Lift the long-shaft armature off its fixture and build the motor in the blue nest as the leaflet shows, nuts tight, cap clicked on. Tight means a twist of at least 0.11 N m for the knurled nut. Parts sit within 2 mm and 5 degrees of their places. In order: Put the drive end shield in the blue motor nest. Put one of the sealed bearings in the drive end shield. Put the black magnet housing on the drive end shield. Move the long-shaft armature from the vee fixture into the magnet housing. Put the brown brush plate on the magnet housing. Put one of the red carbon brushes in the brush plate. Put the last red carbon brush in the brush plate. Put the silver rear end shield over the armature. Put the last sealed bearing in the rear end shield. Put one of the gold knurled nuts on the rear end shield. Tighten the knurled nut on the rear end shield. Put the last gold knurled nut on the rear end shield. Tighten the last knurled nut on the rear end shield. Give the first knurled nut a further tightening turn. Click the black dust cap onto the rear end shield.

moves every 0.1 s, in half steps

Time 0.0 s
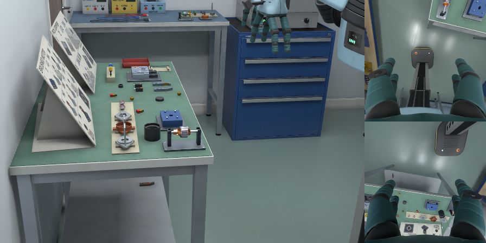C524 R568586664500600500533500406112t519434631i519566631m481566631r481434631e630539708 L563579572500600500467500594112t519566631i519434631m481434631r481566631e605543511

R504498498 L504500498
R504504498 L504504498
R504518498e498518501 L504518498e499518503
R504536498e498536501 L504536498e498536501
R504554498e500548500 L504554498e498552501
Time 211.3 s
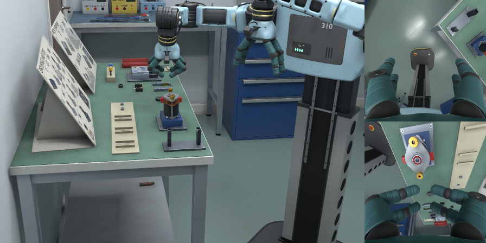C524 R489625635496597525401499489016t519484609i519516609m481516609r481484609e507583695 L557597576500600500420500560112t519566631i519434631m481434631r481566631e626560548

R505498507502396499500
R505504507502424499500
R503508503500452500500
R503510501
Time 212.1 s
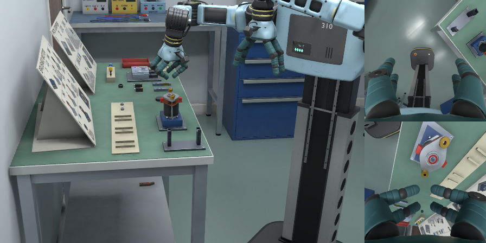C524 R489627636485597521419500441016t519484609i519516609m481516610r481484609e508582700 L557596576500600500420500560112t519566631i519434631m481434631r481566631e626560548

hold
hold
R503510501
R503524501
R504538500
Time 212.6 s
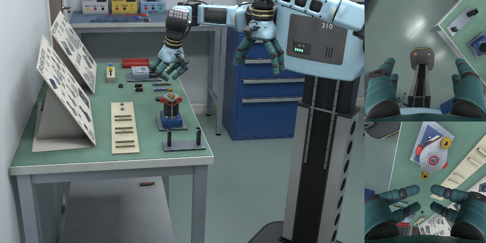C524 R489629636485597521419500441016t519484609i519516609m481516610r481484609e508582700 L557596576500600500420500560112t519566631i519434631m481434631r481566631e626560548

R504544500
R503540501
R503532501
R503522501
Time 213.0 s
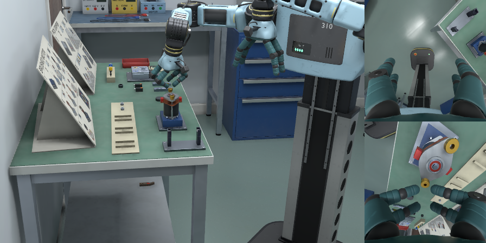C524 R489635636485597521419500441016t519484609i519516609m481516610r481484609e509583700 L557596576500600500420500560112t519566631i519434631m481434631r481566631e626560548

R503514501
hold
hold
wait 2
Rt500505500i500495500m500495499r500505499
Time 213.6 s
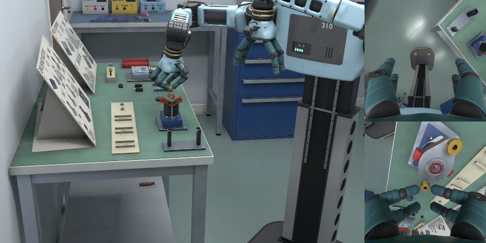C524 R489637636485597521419500441016t519484609i519516609m481516610r481484609e509584700 L557596576500600500420500560112t519566631i519434631m481434631r481566631e626560548

hold
Rm500495500r500505500
Rt500499500i500500501m500495500r500505500
Rt500499500i500501500m500495500r500505500
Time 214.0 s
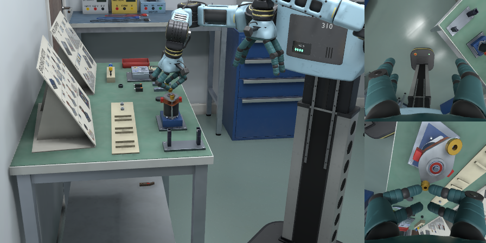C524 R489636636485597521419500441009t519487609i519513609m481511609r481489609e509583700 L557596576500600500420500560112t519566631i519434631m481434631r481566631e626560548

Rm500495500r500505500
Rm500495500r500505500
Rt500502498i500496498m500498498r500502498
Rt500503498i500495497m500498497r500502497
Rm500497497r500503497
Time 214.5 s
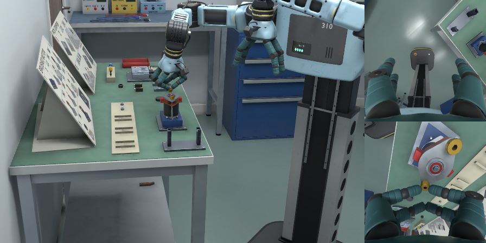C524 R489637636485597521419500441007t519488608i519511608m481507608r481493608e509584700 L557596576500600500420500560112t519566631i519434631m481434631r481566631e626560548

R504500500i500496499
R504504500i500497500r500502499
R505506502500510500500
R509508505502530499500
R512508508502560499500
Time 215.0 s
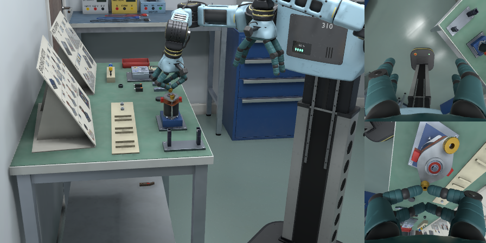C524 R489637636487597522415500448006t519488607i519511607m481506608r481494608e509584700 L558596576500600500420500560112t519566631i519434631m481434631r481566631e626560548

R516508508502590499500
R522508506502612499500
R524508505503626501500
R526508500503630501500
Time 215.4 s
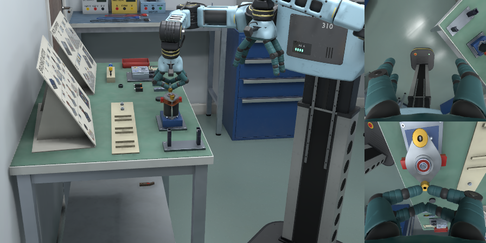C524 R492637637501597525400500503006t519488607i519511607m481506608r481494608e508585698 L558596576500600500420500560112t519566631i519434631m481434631r481566631e626560548

R527508497503632501500
R526508494502634499500
R524508490502634499500
R522506485501634497500
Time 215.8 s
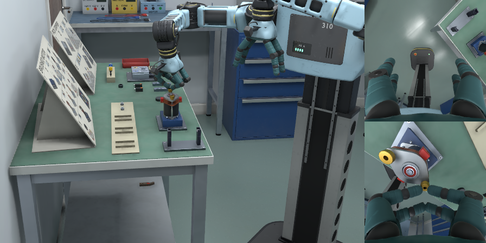C524 R496637636516597518426500567006t519488607i519511607m481506608r481494608e508585699 L558596576500600500420500560112t519566631i519434631m481434631r481566631e626560548

R519506483501634497500
R516506481501634497500
R512506478501634497500
R508506477501634497500
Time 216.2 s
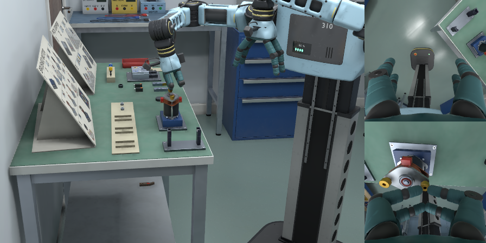C524 R497637632524597503488500599006t519488607i519511607m481506608r481494608e510583702 L557596576500600500420500560112t519566631i519434631m481434631r481566631e626560548

R503506477500634496500
R499508477500634496500
R495508478498634496500
R492508480499634498500e517488532
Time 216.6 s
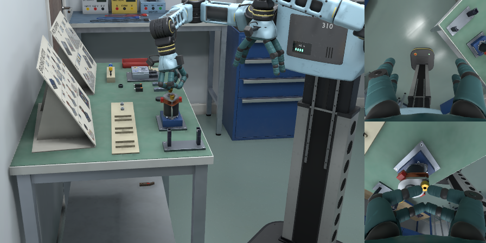C524 R497637629521597486556500583006t519488607i519511607m481506608r481494608e512580707 L558596576500600500420500560112t519566631i519434631m481434631r481566631e626560548

R488508481499634498500e519494529 Le496504502
R485506485499634498500
R482506488497634497500
R482506492497632499500
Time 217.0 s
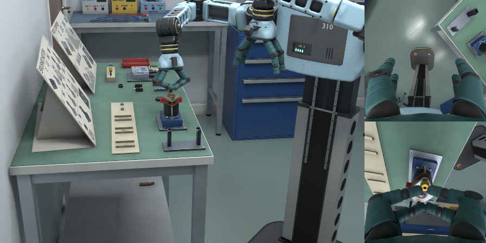C524 R494637626506597476596500526006t519488607i519511607m481506608r481494608e515579711 L558596576500600500420500560112t519566631i519434631m481434631r481566631e626561548

R480506498497632499500
R479508502497632499500
R480508504497634499500
R482508509498634501500
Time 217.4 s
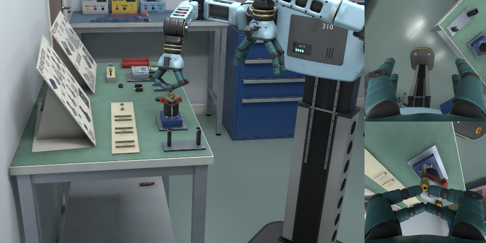C524 R490637627489597478591500458006t519488607i519511607m481506608r481494608e516578713 L558596576500600500420500560112t519566631i519434631m481434631r481566631e626561548

R484508513498634501500
R486508514496624502500
R491506515496606502500
R494506511499578503500
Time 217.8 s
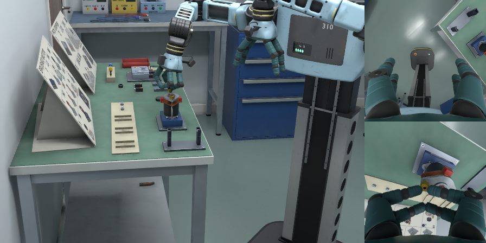C524 R487637629478597488548500412006t519488607i519511607m481506608r481494608e515579711 L558596576500600500420500560112t519566631i519434631m481434631r481566631e626561548

R497508508499548503500
R500508504
hold
hold
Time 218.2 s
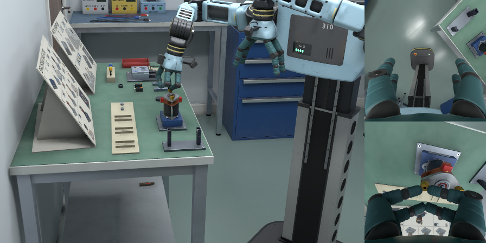C524 R487637630476597491534500406006t519488607i519511607m481506608r481494608e514579710 L558596576500600500420500560112t519566631i519434631m481434631r481566631e626561548

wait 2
R501504502i500499500m500499499r500501499
R501502502500500500500t500501500i500501500m500501500r500501500
R501496502t500498500i500502500m500502500r500498500
R502492499500496500500t500495500i500504500m500504500r500496500
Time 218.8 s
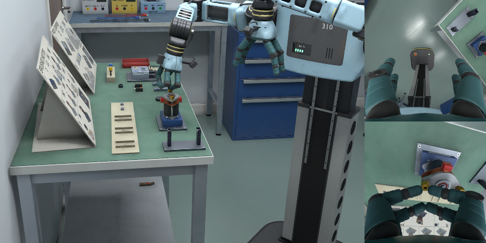C524 R487637630476597491534500406008t519488607i519512607m481508608r481493608e514579710 L557597576500600500420500560112t519566631i519434631m481434631r481566631e626561548

R505490496501476502500r500496500
R508490492501448502500t500499500m500505500r500494500
R512492488500410500500t500500501i500502501m500506500r500493500
R515494485498380501500t500500502i500501502m500506501r500494501
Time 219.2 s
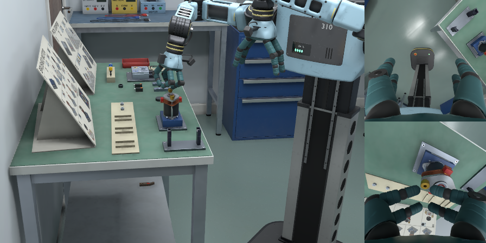C524 R488636628480597485560500420014t519485607i519515607m481513608r481486608e515579711 L557596576500600500420500560112t519566631i519434631m481434631r481566631e626561548

R520496485498360501500t500499502i500501502
R523498486498352501500
R527498491498348501500
R528498495498346501500
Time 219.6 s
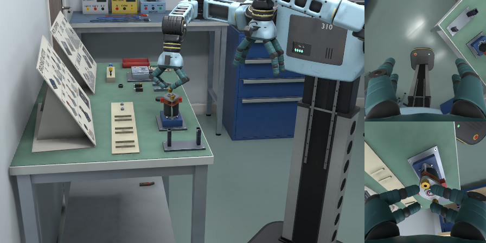C524 R491636626497597475599500486016t519484609i519516609m481516609r481484609e516577713 L557596576500600500420500560112t519566631i519434631m481434631r481566631e626561548

R529498501498344501500
R529500507498344501500
R527500513498344501500
R524500516498344501500
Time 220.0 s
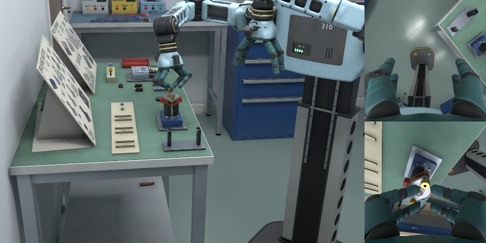C524 R495636627516597480577500564016t519484609i519516609m481516609r481484609e514579710 L557596576500600500420500560112t519566631i519434631m481434631r481566631e626561548

R519498520500346500500
R514498524500346500500
R510498524500346500500
R504498526500344500500e478516457 Le498502501
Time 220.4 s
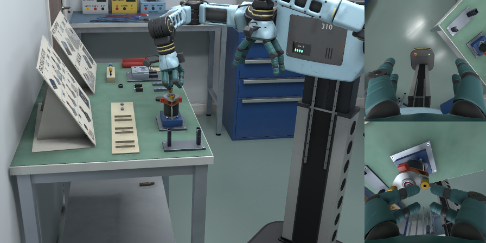C524 R497636631526597498506500600016t519484609i519516609m481516609r481483609e511582705 L557596576500600500420500560112t519566631i519434631m481434631r481566631e626561548

R500500526502344499500e479514459
R495498524502344499500e480508463
R489498522502346499500
R483498518500346500500
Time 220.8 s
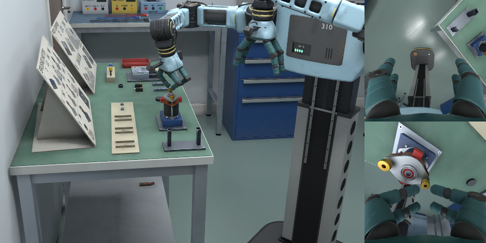C524 R496636636519597518430500571016t519484609i519516609m481516609r481483609e508584699 L557596576500600500420500560112t519566631i519434631m481434631r481566631e626561548

R480498515500346500500
R479498511501344502500
R478500505501344502500
R478502500501348502500
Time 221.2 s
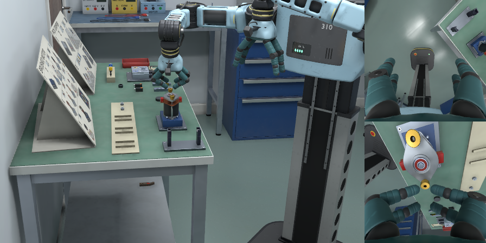C524 R492636637499597525400500496016t519484609i519516609m481516609r481483609e508584698 L557596576500600500420500560112t519566631i519434631m481434631r481566631e626561548

R482504494503368501500
R486506493503392501500
R493504494502428499500
hold
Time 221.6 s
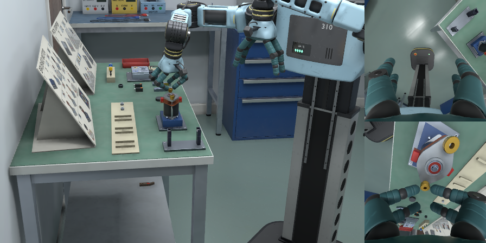C524 R489637636486597522417500444016t519484609i519516609m481516609r481483609e508584700 L557596576500600500420500560112t519566631i519434631m481434631r481566631e626561548

R502500499500484500500
hold
hold
hold
Rt500505500i500495500m500495500r500505500
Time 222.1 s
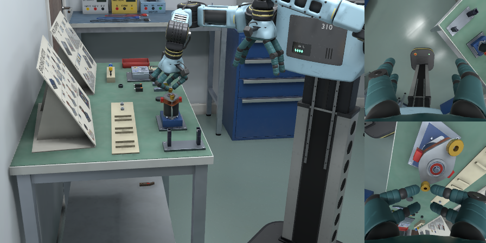C524 R489637636485597521420500441016t519484609i519516609m481516609r481484609e509584700 L557596576500600500420500560112t519566631i519434631m481434631r481566631e626561548

hold
Rt500505500i500495500m500495500r500505500
Rt500499500i500501500m500495500r500505500
Rt500499500m500495500r500505500
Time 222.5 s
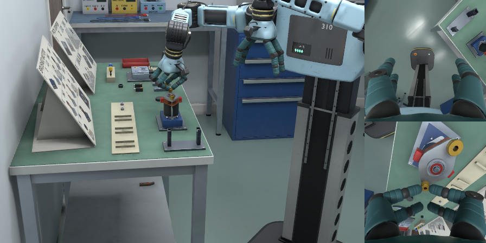C524 R489637636485597521419500441011t519487609i519514610m481510609r481490609e509584700 L557596576500600500420500560112t519566631i519434631m481434631r481566631e626561548

Ri500501499m500495500r500505500
Rm500495500r500505500
Rt500502498i500496498m500498498r500502498
Rt500507496i500490494m500493494r500507494
Rt500507495i500489493m500492492r500508492
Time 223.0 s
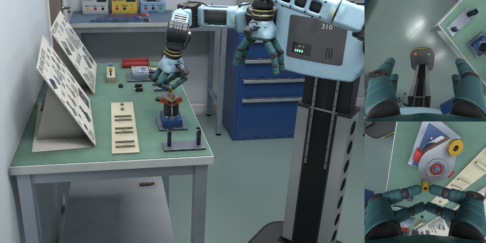C524 R489637636485597521419500441008t519488608i519512608m481506608r481494608e509584700 L557596576500600500420500560112t519566631i519434631m481434631r481566631e626561548

R503500501t500503498i500494497m500496496r500504496
R503504501t500501500i500497500m500498499r500502499
R505506502500512500500i500498500
R507508506500532500500
R511508506500560500500
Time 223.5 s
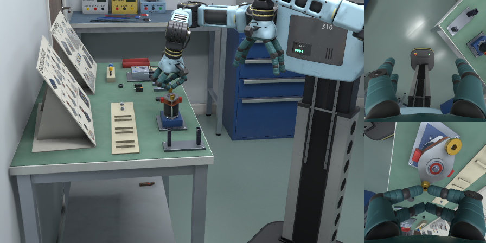C524 R489637636486597521416500445005t519489607i519511607m481506608r481494608e508584700 L558596576500600500420500560112t519566631i519434631m481434631r481566631e626561548

R516508508500590500500
R521508509502612499500
R524508505502624499500
R525508503502630499500
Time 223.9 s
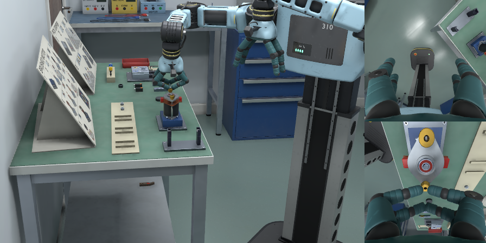C524 R492637637499597525400500494005t519489607i519511607m481506608r481494608e508585698 L558596576500600500420500560112t519566631i519434631m481434631r481566631e626561548

R525508498502632499500
R526508494504634498500
R524508490504634498500
R521506487504634498500
